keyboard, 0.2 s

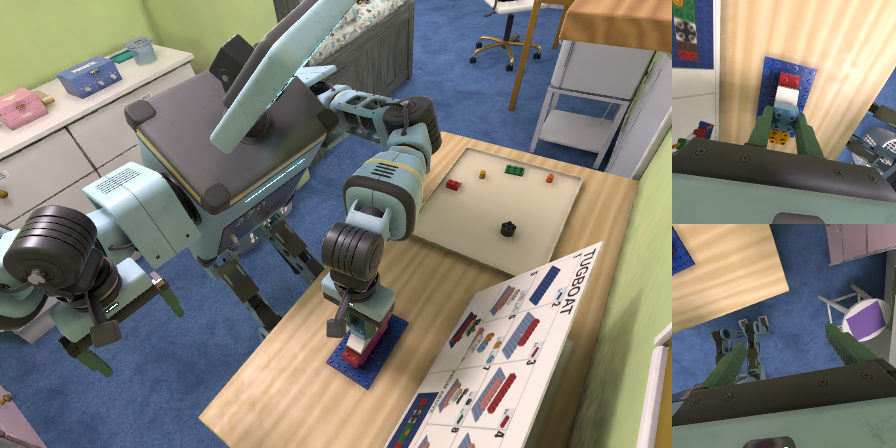R -346 494 277, 0 100 0, -66 0 -75, 110. L -22 620 347, -1 100 0, -82 0 58, 31. Base. Camera 718, -8 71 70, 99 11 0

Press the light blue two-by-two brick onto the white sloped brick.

L> f5 x30
